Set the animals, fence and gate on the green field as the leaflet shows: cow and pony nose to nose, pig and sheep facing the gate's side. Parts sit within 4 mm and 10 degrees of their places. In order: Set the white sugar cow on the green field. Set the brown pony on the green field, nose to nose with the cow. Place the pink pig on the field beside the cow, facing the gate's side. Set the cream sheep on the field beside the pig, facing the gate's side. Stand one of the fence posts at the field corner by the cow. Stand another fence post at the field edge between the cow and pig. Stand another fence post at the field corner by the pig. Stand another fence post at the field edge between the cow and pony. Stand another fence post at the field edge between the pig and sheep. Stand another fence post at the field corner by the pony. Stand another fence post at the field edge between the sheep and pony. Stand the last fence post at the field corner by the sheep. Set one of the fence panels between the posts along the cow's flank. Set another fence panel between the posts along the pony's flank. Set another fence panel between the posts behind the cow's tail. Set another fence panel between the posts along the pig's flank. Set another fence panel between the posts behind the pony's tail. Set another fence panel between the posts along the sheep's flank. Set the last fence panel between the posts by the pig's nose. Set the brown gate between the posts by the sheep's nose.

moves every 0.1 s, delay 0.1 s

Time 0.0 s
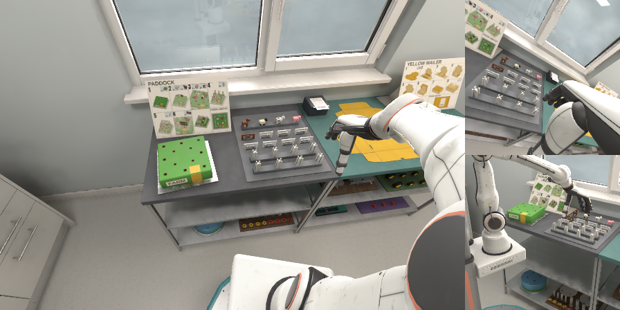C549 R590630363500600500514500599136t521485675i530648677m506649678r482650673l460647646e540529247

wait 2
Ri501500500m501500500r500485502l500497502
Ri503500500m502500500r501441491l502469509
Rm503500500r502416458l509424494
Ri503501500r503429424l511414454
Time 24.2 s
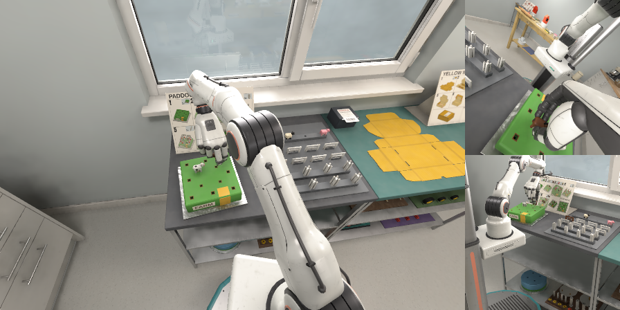C549 R484659381502600500527499404019t522544676i533583678m509585677r486561580l469559572e511571320

hold
R501499499
hold
R501499499500500501500
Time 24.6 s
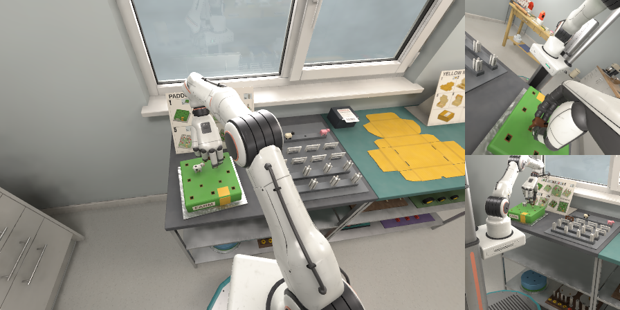C549 R482660379501600500526499403019t522544676i533583678m509585677r486561580l469559572e511571320

hold
hold
Rt501510498i499493498
hold
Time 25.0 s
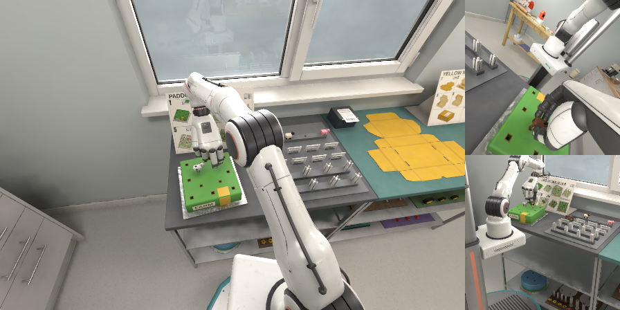C549 R482660379500600499526499403019t522544676i533583678m509585677r486561580l469559572e511571320

hold
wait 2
R501499498
hold
hold
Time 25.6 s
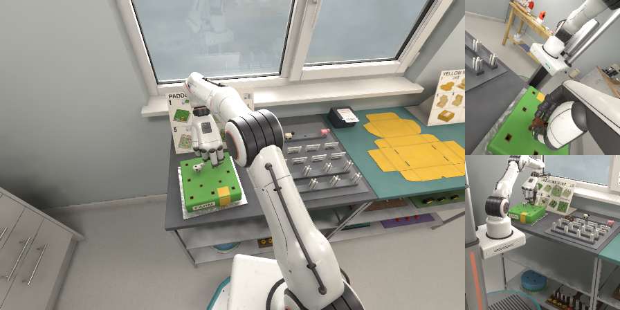C549 R482660379500600499526499403019t522544677i534583679m509585677r486561580l469559572e511571320

R501499499
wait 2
R502501499502502500500
R502503499505505499500
R501503499504504499500
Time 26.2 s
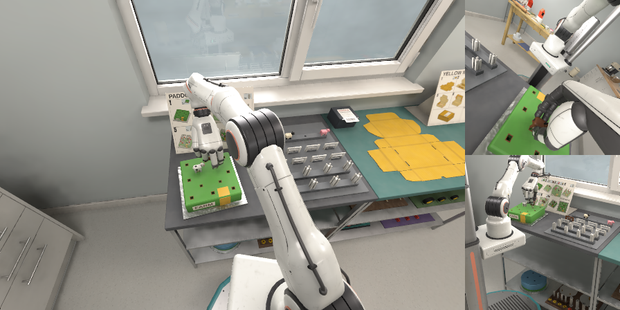C549 R483661379501600503522502403019t522544677i534583679m509585677r486561580l469559572e512569318

R500503499
R501505499
R501506499
R501506499
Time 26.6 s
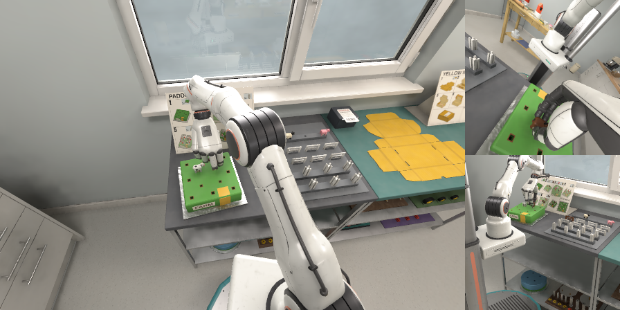C549 R483663380502600504521503402019t522544677i534583679m509585677r486561580l469559572e512569319

R501507499
R501506499
R501503499
R501501499
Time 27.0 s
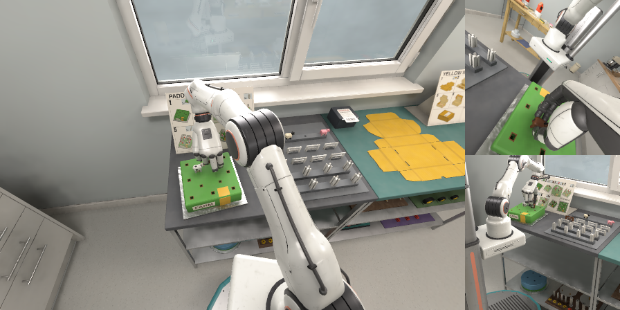C549 R483666380502600504521503402019t522544677i534583679m509585677r486561580l469559572e511570319

Rt501511497m499497499
R501500499
hold
hold
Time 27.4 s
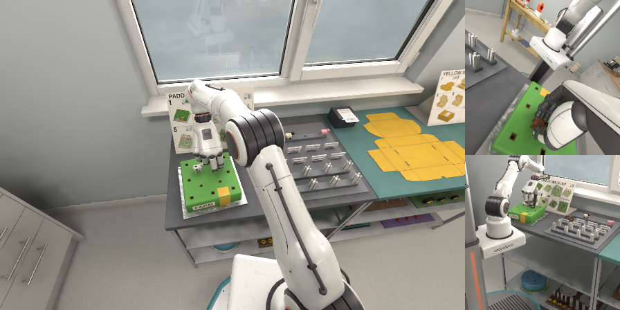C549 R483667380502600504521503402019t521544676i534583679m509585678r486561580l469559572e511570319

Rt501508498i499494498m500497499
R501498499t500503499i500498499m500499499
Rt500499500i500501500m500501500
R501496499t500499500
R501487499t500499500i500502500m500502500
R501477499t500498500i500503500m500503500
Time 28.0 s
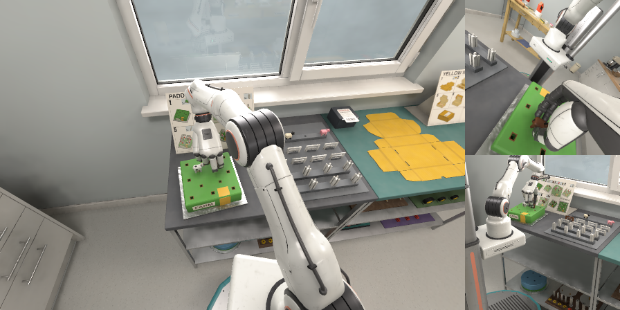C549 R483665380502600504521503402022t521542677i534584679m509586678r486561580l469559572e512569319

R506467501t500495500i500506500m500506500r500499501l500499501
R513464504500499500500t500490500i500514500m500511500r500497504l501497504
R528477512500495500500t500488500i500516499m500513500r500498504l501497508
R541493518500490499500t500492500m500510500r500498509l500499506
